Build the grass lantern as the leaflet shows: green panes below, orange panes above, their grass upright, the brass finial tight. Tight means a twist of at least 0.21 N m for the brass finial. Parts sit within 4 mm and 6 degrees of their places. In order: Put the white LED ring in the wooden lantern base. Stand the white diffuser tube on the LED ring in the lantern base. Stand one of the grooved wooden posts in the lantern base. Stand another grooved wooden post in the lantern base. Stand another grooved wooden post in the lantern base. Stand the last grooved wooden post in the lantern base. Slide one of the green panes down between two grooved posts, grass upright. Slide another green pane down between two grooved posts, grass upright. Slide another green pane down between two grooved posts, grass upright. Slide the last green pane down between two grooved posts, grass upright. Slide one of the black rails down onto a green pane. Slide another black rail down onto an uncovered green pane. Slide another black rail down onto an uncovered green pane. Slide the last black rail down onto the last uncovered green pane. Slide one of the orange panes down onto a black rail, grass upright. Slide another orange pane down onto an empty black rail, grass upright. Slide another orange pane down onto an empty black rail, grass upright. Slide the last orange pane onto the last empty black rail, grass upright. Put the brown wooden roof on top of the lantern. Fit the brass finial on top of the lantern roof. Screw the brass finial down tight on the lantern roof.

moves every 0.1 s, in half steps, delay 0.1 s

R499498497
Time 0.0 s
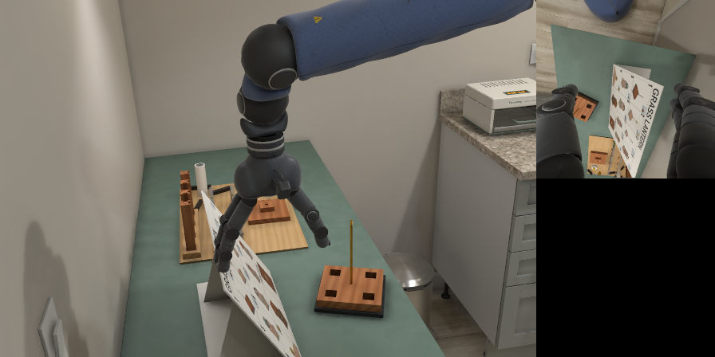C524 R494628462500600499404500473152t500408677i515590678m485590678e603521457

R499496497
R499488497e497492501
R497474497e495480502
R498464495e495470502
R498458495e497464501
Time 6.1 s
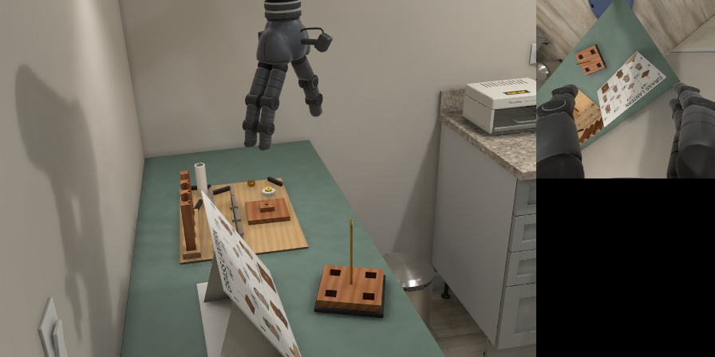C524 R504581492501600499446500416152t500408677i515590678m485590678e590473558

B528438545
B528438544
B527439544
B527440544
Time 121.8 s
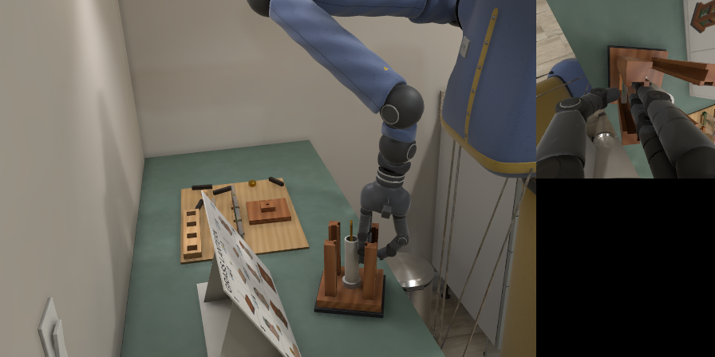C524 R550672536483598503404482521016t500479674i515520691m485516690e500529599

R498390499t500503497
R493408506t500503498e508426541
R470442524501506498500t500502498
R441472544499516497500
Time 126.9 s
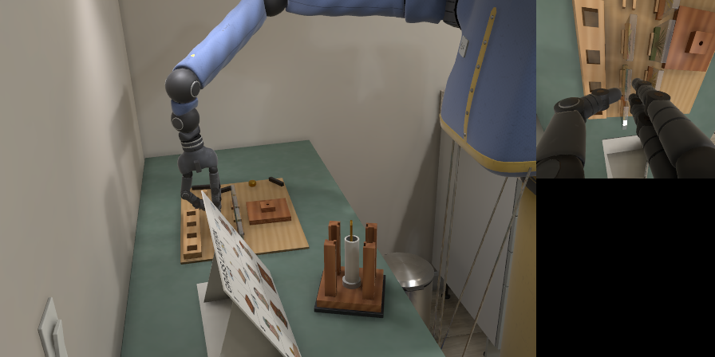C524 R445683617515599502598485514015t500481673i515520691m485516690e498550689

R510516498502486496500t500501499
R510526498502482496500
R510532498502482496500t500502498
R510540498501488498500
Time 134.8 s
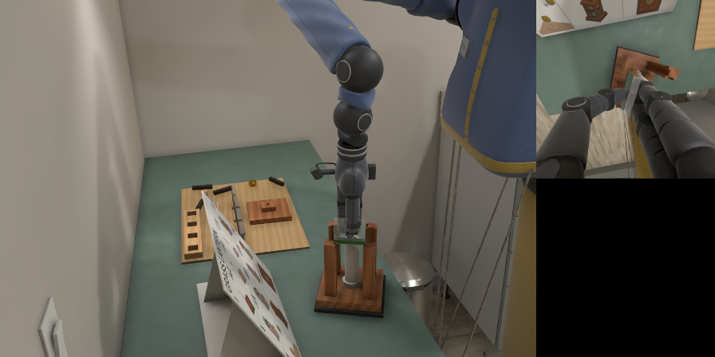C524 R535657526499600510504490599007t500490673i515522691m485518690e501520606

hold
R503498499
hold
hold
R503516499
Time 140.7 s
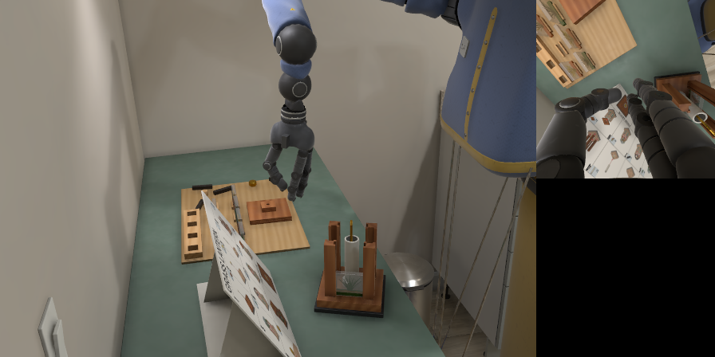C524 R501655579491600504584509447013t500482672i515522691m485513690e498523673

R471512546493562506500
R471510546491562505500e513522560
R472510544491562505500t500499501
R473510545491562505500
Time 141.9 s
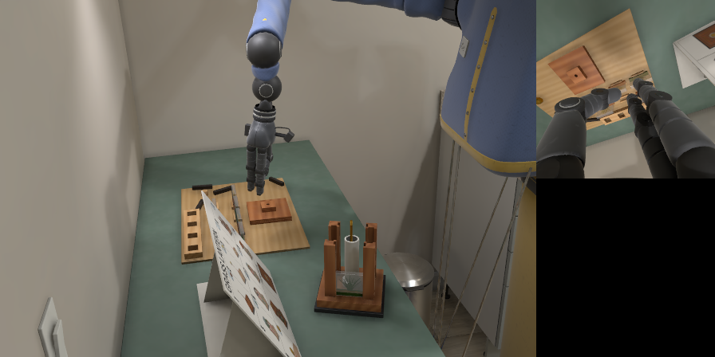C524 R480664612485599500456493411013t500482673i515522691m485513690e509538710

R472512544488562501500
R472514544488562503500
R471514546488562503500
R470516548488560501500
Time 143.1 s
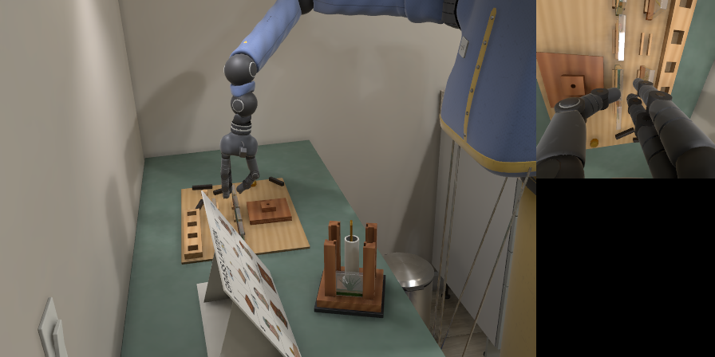C524 R461683641482598497403481486014t500481674i515522691m485513690e522557732

hold
R503498499t500502499
R503498499t500512501i500489498m500502500
Rt500535500
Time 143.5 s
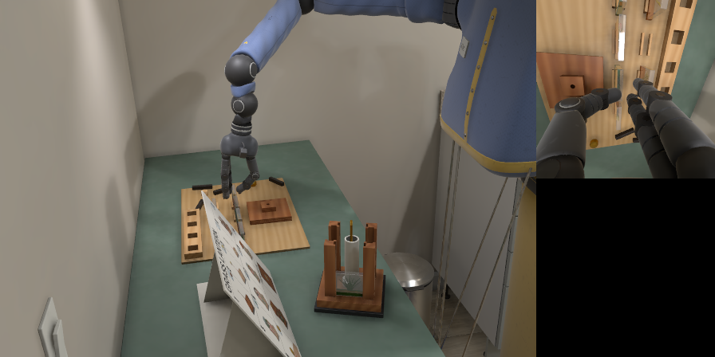C524 R461683641481598497403481486004t500487674i515518690m485511689e522557732

Rt500555491
Rt500554484m500502500
Rt500540482m500499500
Rt500529482i500494499m500495499
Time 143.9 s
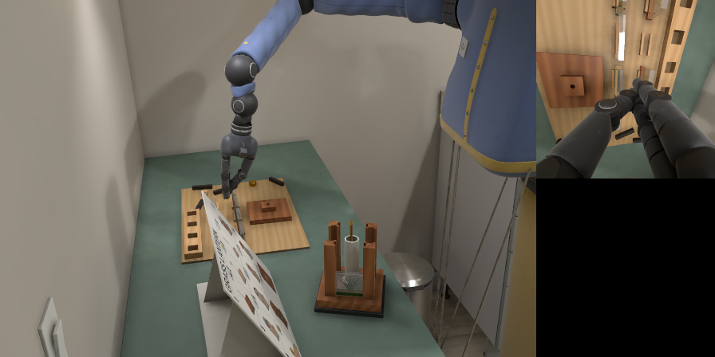C524 R461683641481598497403481486000t500518678i515524691m485525691e522557732

Rt500524484i500488499m500493499
Rt500522484i500488499m500492499
Rt500521484i500486498
Rt500509493i500493499m500487498
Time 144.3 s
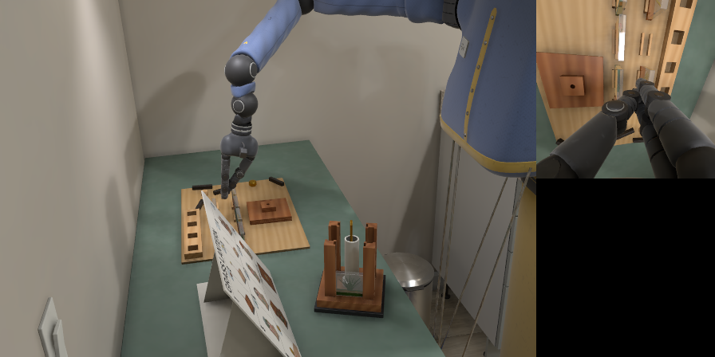C524 R461683641481598497403481486000t500519677i515526692m485527691e522557732

Rt500491502
Rt500489503
Rt500489503m500492499
Rt500489503
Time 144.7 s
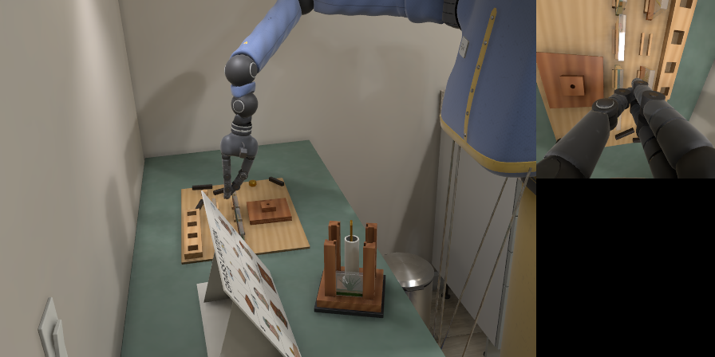C524 R461683641481598497403481486000t500508680i515518690m485516690e522557732

Rt500490503i500501500m500497499
Rt500490503
Rt500490502
Rt500490502
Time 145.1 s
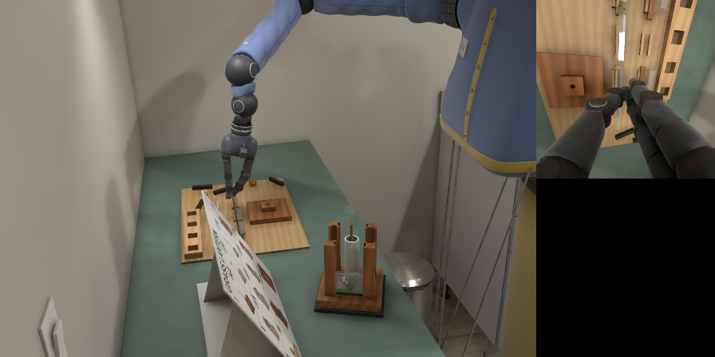C524 R461683641481598497403481486000t500495684i515514690m485508689e522557732

Rt500490502
Rt500489501
Rt500490500
Rt500492499
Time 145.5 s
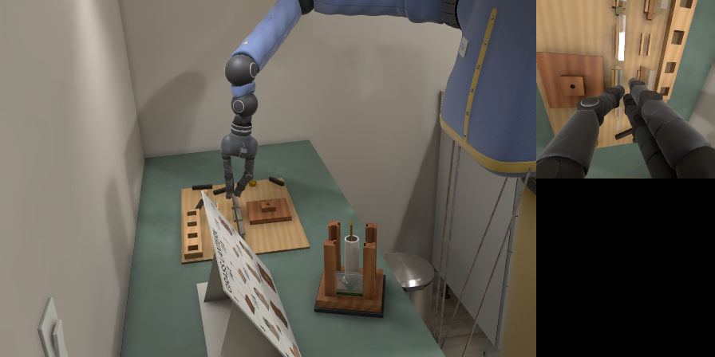C524 R461683641481598497403481486003t500484685i515514690m485506688e522557732

Rt500492499
Rt500493498
Rt500493498
R502496496t500492498
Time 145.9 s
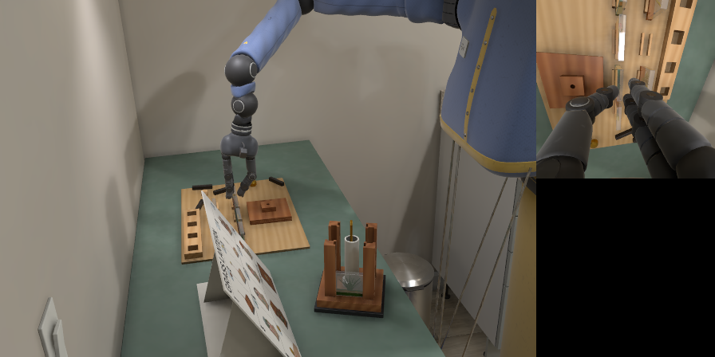C524 R461683641481598497403481486012t500475683i515514690m485506688e522557732

Rt500490499
Rt500490498
Rt500492498
Rt500496498
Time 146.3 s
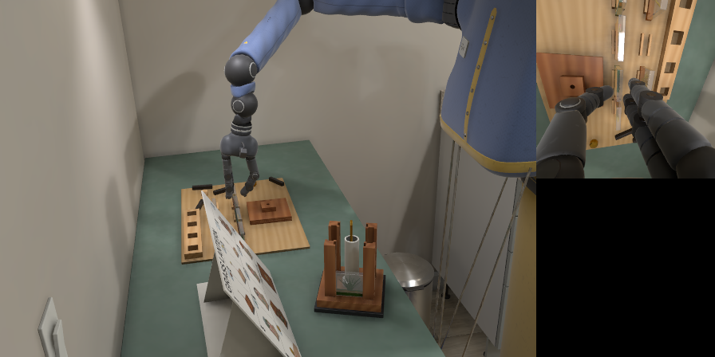C524 R461683641481598497403481486023t500464680i515514690m485506688e522557732

Rt500526501i500502500m500506501
Rt500555495
Rt500577480
Rt500565473i500502500m500506501
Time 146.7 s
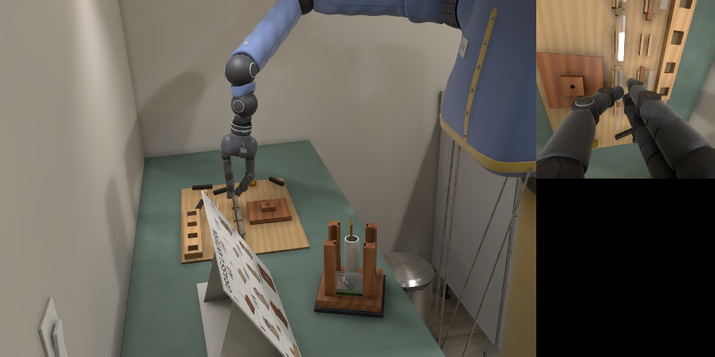C524 R461683641481598497403481486000t500503682i515512689m485511689e522557732

Rt500545476
Rt500534479i500495499m500492498
Rt500528483i500494499m500491499
Rt500528482i500494499m500492499
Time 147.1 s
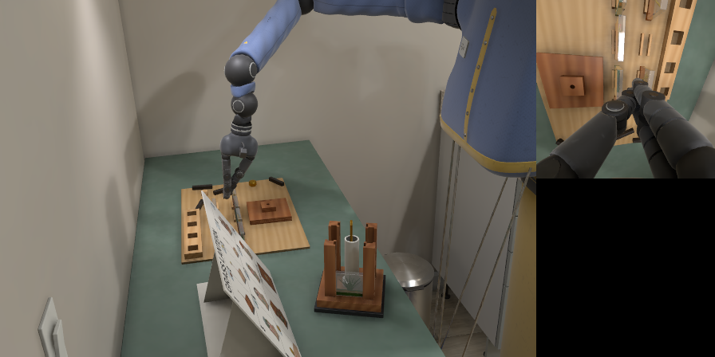C524 R461683641481598497403481486000t500513680i515520691m485520691e522557732

Rt500528481i500495499
Rt500496500
Rt500490503i500494499
Rt500489503
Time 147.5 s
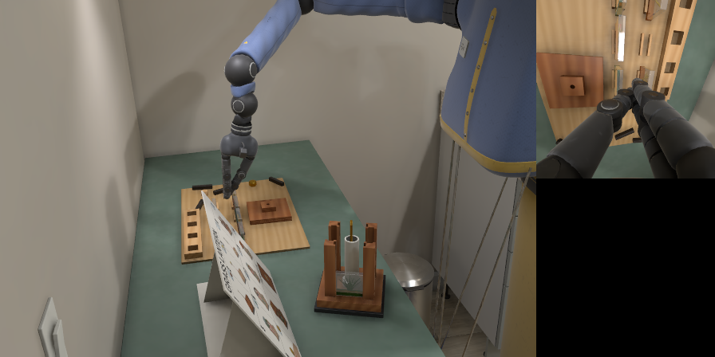C524 R461683641481598497403481486000t500507682i515516690m485516690e522557732

Rt500489502m500495499
Rt500489502
Rt500490502i500501500m500498499
Rt500490502
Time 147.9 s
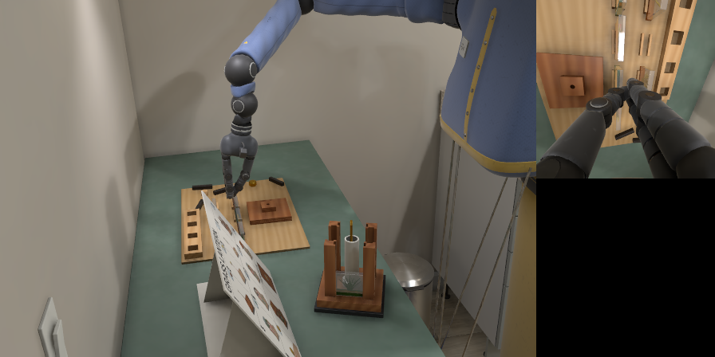C524 R461683641481598497403481486000t500495684i515510689m485510689e522557732

Rt500489501
Rt500490501
Rt500492500
Rt500492499
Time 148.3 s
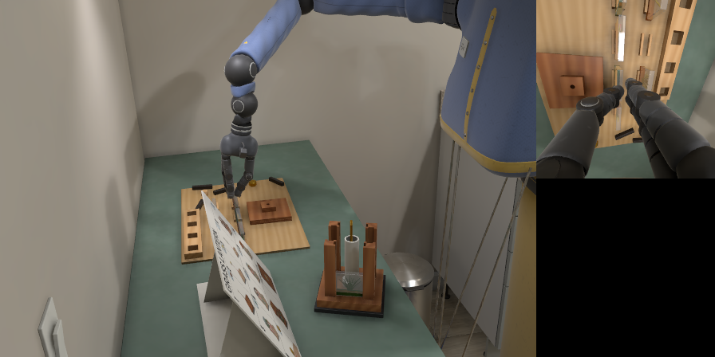C524 R461683641481598497403481486004t500483685i515508689m485510689e522557732

Rt500492499
Rt500493499
Rt500493498
Rt500492498
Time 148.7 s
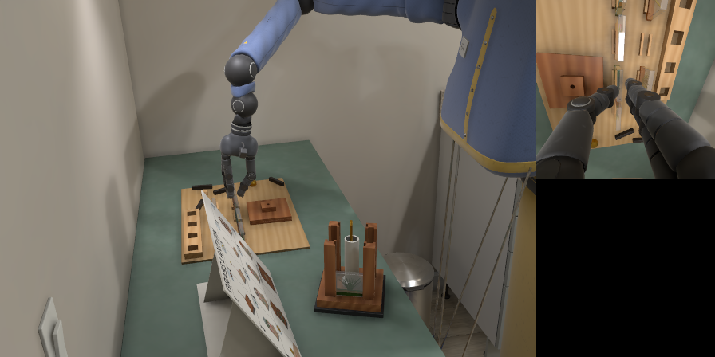C524 R461683641481598497403481486011t500475684i515508689m485510689e522557732

Rt500492498
Rt500490498
Rt500490498
Rt500494498
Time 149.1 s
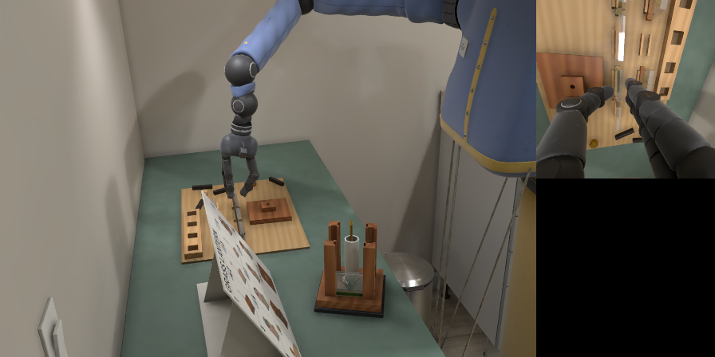C524 R461683641481598497403481486022t500465681i515508689m485510689e522557732

Rt500499498
Rt500502498
Rt500503498
Rt500503498
Rt500504498
Rt500504498
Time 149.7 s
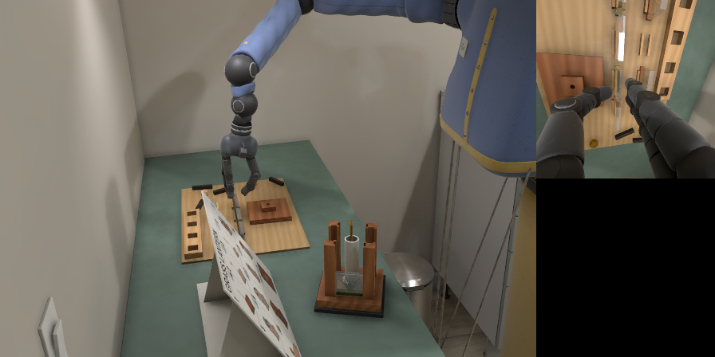C524 R461683641481598497403481486019t500468677i515508689m485510689e522557732

Rt500504498
R503502497
R503510497501504503500t500503498
R503522497500506504500t500503498
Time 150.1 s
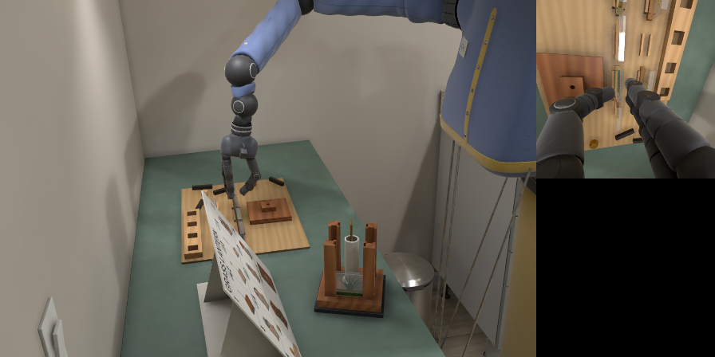C524 R461685641480598498403480487016t500471676i515508689m485510689e522558732

R503538497500506504500t500504498
R502546496498506504500e497528492
R503544497t500501500
R503532499t500498502
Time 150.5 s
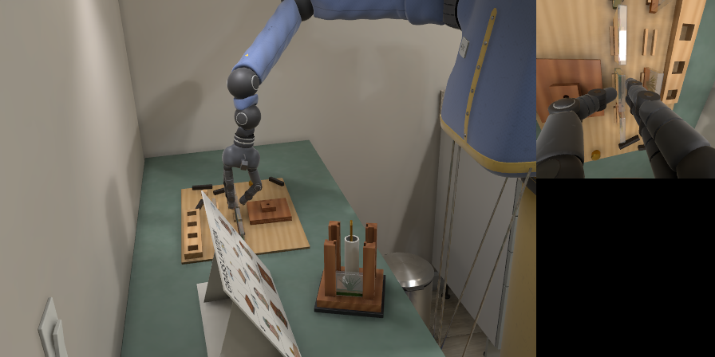C524 R461694640479598498403478491012t500475674i515508689m485510689e521563731

R503520499t500496502
R503510497t500496502
hold
hold
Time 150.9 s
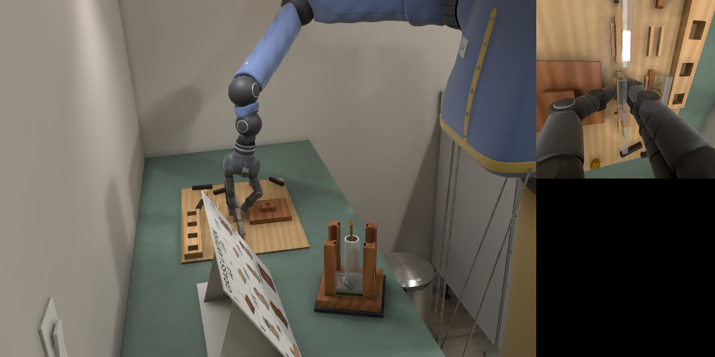C524 R461698640478598498403478491016t500470676i515508689m485510689e521566730

hold
Rt500508500
Rt500511498
Rt500512498
Rt500513497
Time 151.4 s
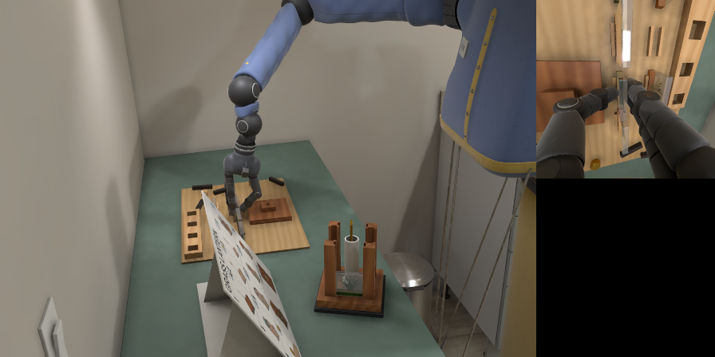C524 R461698640478598498403478491009t500478676i515509689m485510689e521566731

Rt500514495
Rt500514495
Rt500515494
R501498498502500501500i500501500
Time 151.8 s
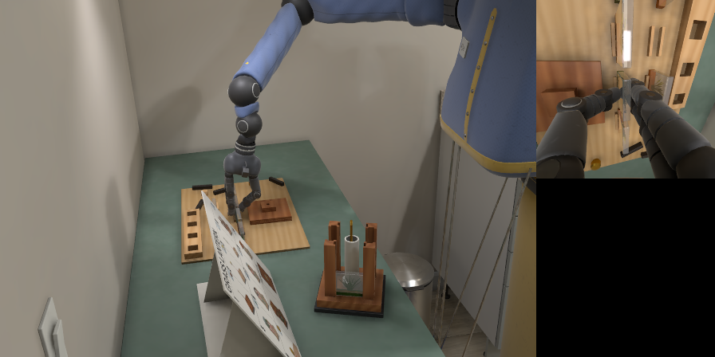C524 R462698640479598498403478491008t500482675i515513690m485512689e521566731

Ri500499500
Rm500498500
hold
hold
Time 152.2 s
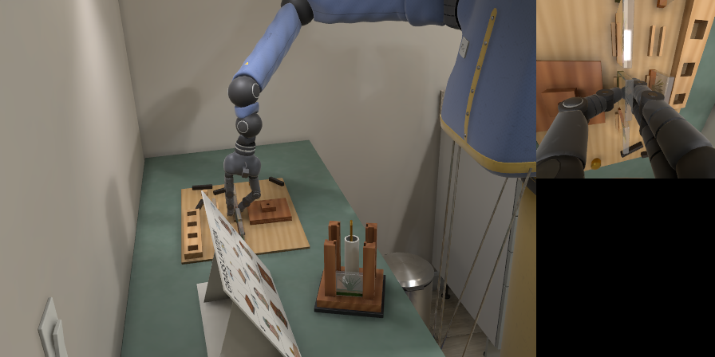C524 R462698640479598498403479491008t500484675i515515690m485514690e521566730

R499480497
R499458497
R501430498e508462512
R507412494t500509496i500496499m500494499e506452511
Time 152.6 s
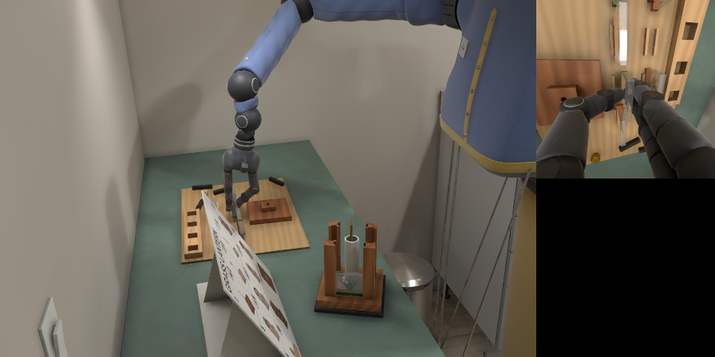C524 R461690641478598498403478491006t500487674i515516690m485515690e522561731

R520410474500496500500e501456503
R543422453501490498500m500492498e491466490
R557436431503480497500e481468474
R572458416504470495500e471480461
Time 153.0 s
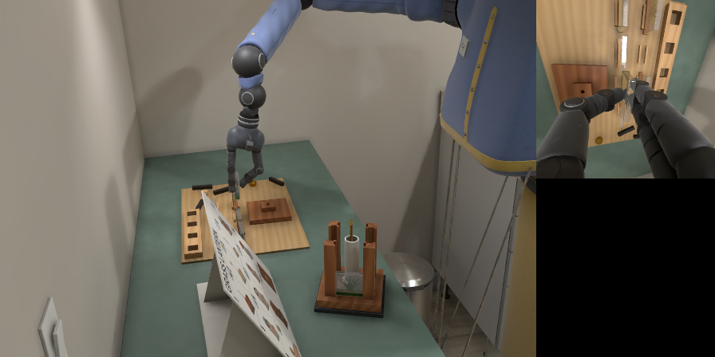C524 R469673631479598497404479483006t500487674i515516690m485515690e520552729

R577468410504464495500e468484455
R580470409502460495500e468482453
R582474409502458495500
R581472411502458496500
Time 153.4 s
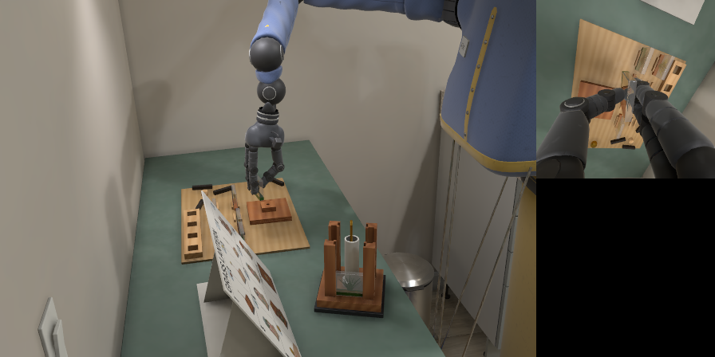C524 R486667612483598494413482455005t500488673i515516690m485515690e512548718

R580472409502458496500
R580474409502458496500e464484429
R580472409500458496500e467482431
R580472409499460497500e469488427
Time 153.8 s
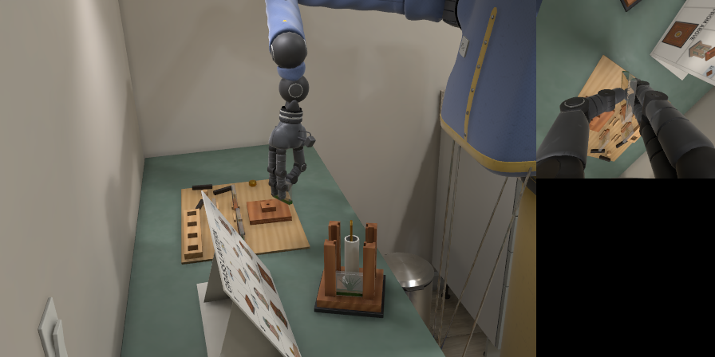C524 R504661592487599490431484429005t500488673i515516690m485515690e504544701

R581474411499460497500e471490423
R579474410499458497500e473490418
R579474410498458499500e475490419
R578474412498460499500e477494413
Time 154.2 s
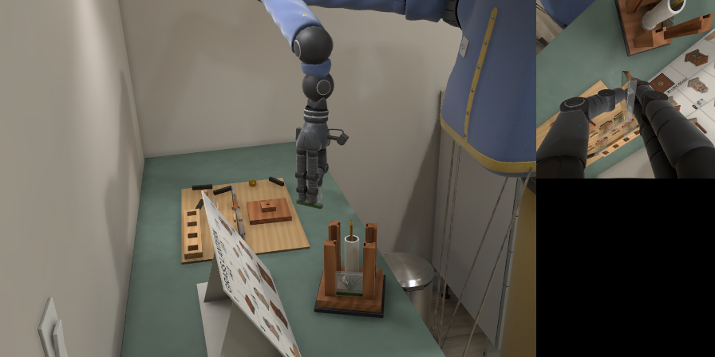C524 R521656572492599486457484411005t500488673i515516690m485515690e497540681

R578478414498466499500e480496408
R574482417498474499500e483492409
R562488429498486499500
R548494447
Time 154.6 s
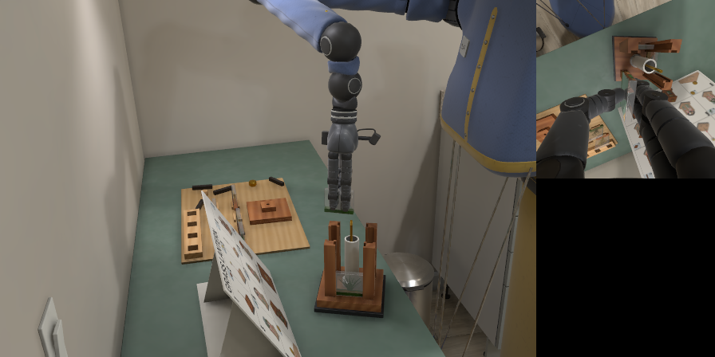C524 R536653554494599484475484405005t500488673i515516690m485515690e493538658

R531504470
R514512489
R504510495
hold
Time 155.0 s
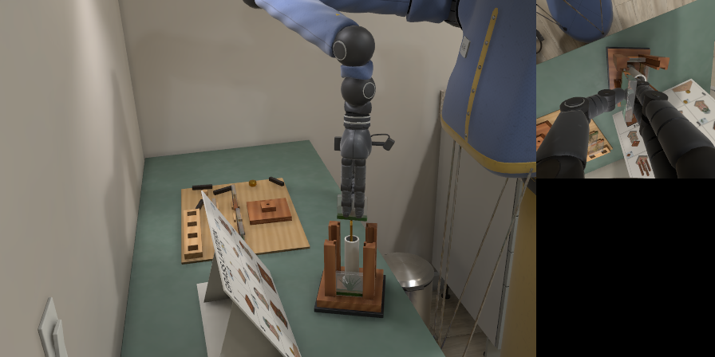C524 R540655550495599484475483405005t500488673i515516690m485515690e492540652

hold
R503496497500498500500
hold
hold
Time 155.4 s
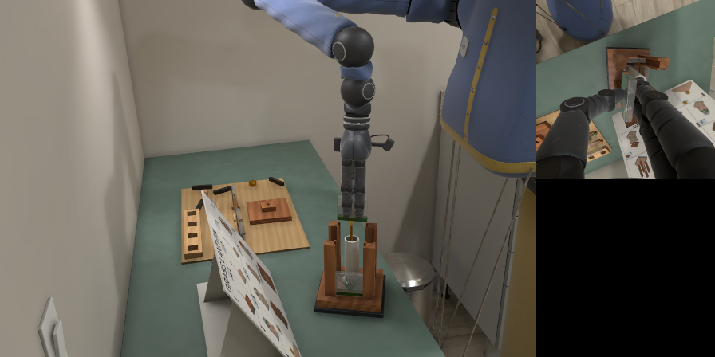C524 R540654550495599484476483404005t500488673i515516690m485515690e492540652

hold
hold
R503500499
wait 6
R503502497501494503500
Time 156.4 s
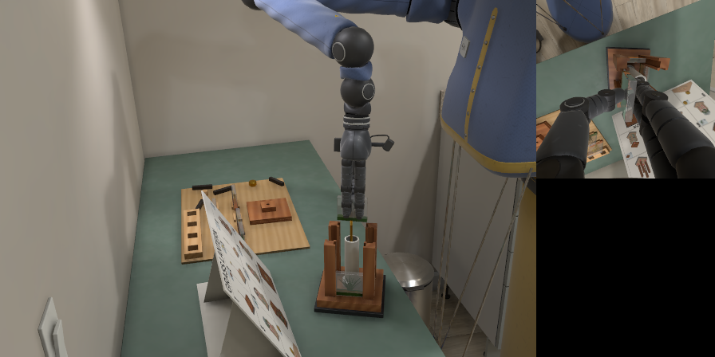C524 R540655550495599484476483404005t500488673i515516690m485515690e492540652

R505506498503490503500
hold
hold
R503498497
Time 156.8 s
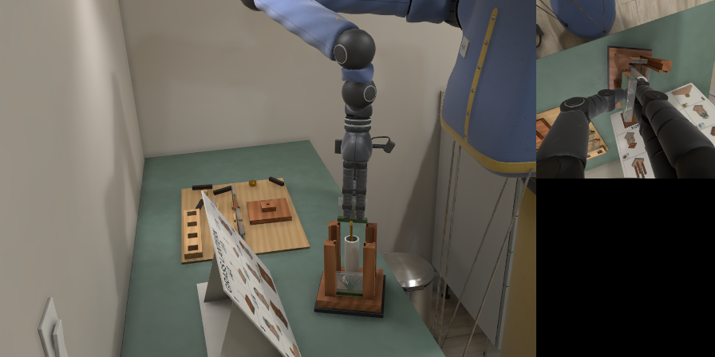C524 R540656550495599485480484403005t500488673i515516690m485515690e492541650

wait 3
R503498497
hold
R503498497500498500500
hold
hold
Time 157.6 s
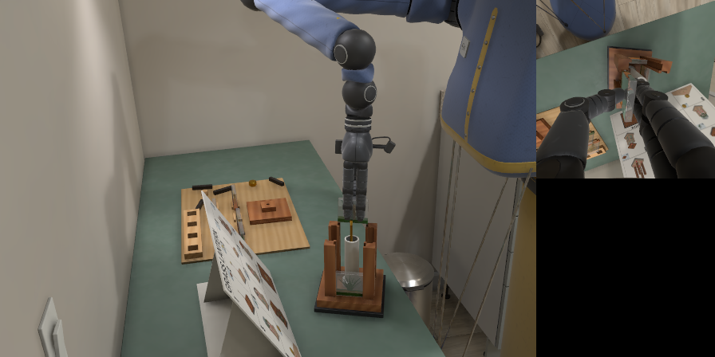C524 R541656550495599485481484403005t500488673i515516690m485515690e492541650

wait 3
R503500497
R503504497
R503506499
R503504499
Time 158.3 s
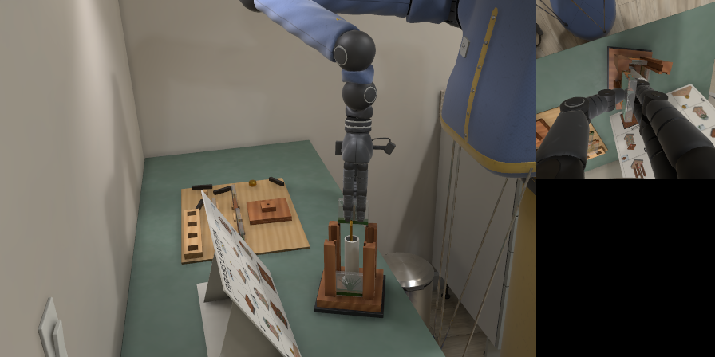C524 R541657550495599485481484403005t500488673i515516690m485515690e491542650

R503504499
R503506497
R503506497
hold
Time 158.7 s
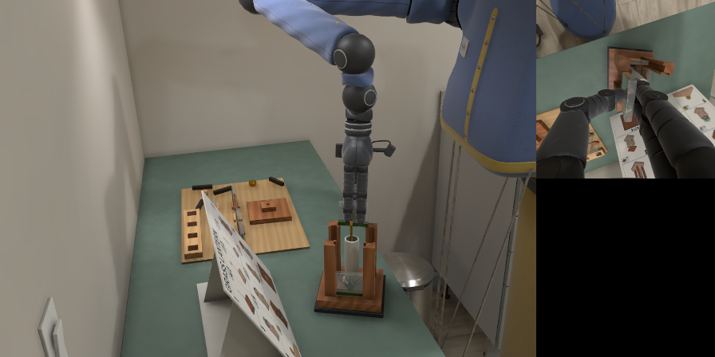C524 R541659550495599485481484403005t500488673i515516690m485515690e491543650

hold
hold
R503514499
R501536498e497530507
R501560498e496552509
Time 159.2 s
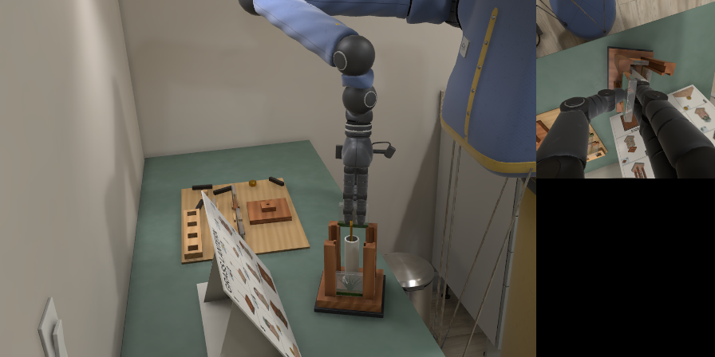C524 R541661550495599485481484403005t500488673i515516690m485515690e491546650

R503576499498500499500e497570512
R504584500499500497500e498576514
R503580499e499570513
R503576499e501568513
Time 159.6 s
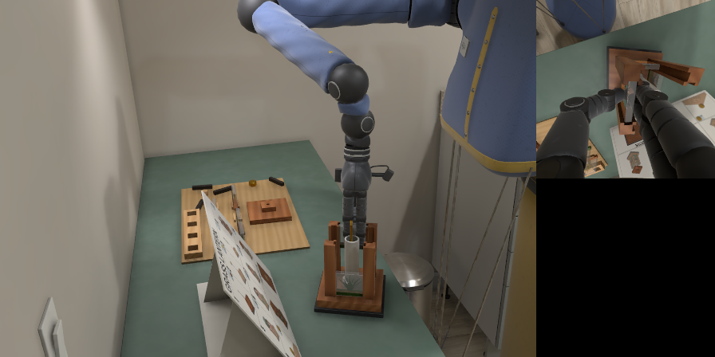C524 R541679550497599484481484403005t500488673i515516690m485515690e491562650

R503564499e504560511
R503542499e502536510
R505522498
R503508497
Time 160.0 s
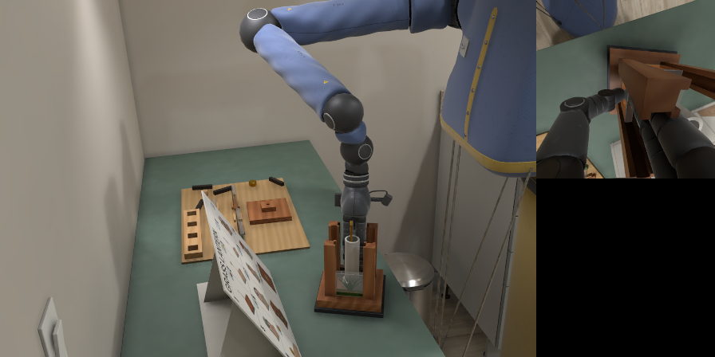C524 R541691550497599484481484403005t500488673i515516690m485515690e491570650

hold
hold
Rt500487504i500499500m500499500
Rt500489502i500499500m500499500
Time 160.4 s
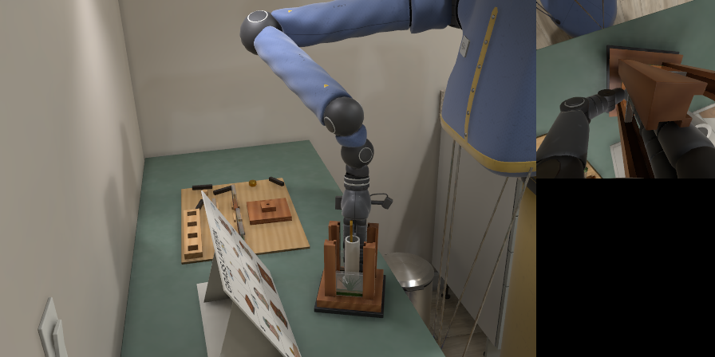C524 R541692550496599484481484403007t500487674i515517690m485516690e491571650

Rt500490501i500499500m500499500
Rt500491500
Rt500490501i500499500m500500499
Rt500490500m500500499
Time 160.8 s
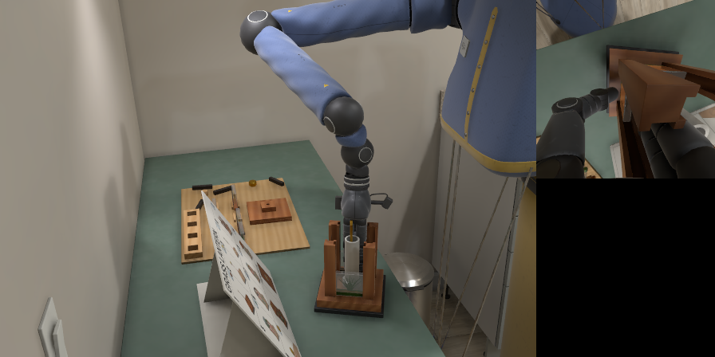C524 R541692550496599484481484403020t500473675i515517690m485515690e491571650

Rt500493499
Rt500495499m500500501
Rt500497499
Rt500499499
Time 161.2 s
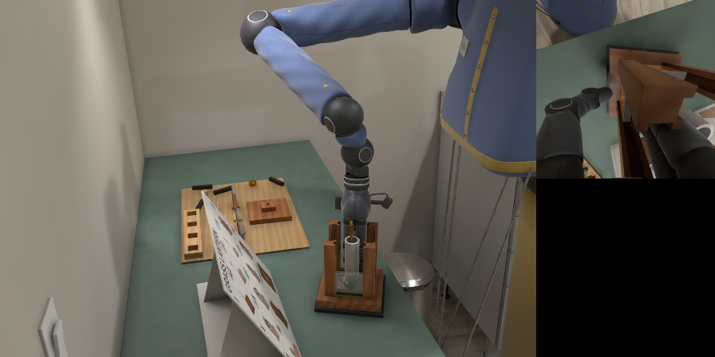C524 R541692550496599484481484403028t500465675i515516690m485516690e491571650

hold
Rt500502498
Rt500503498
R502496496t500503498
R500492496
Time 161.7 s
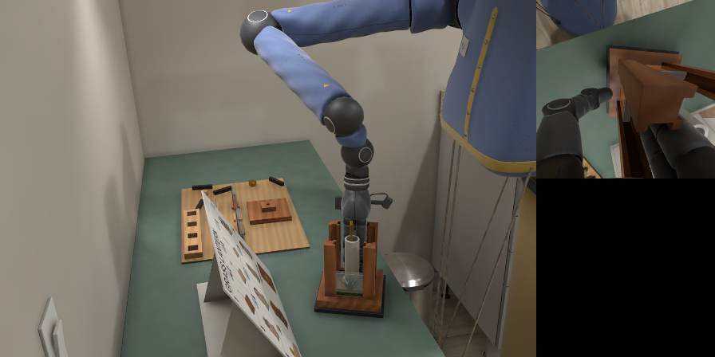C524 R541692550496599484481484403025t500468672i515516690m485515690e491571650

R502478496
R503458497
R502426496
R503398497
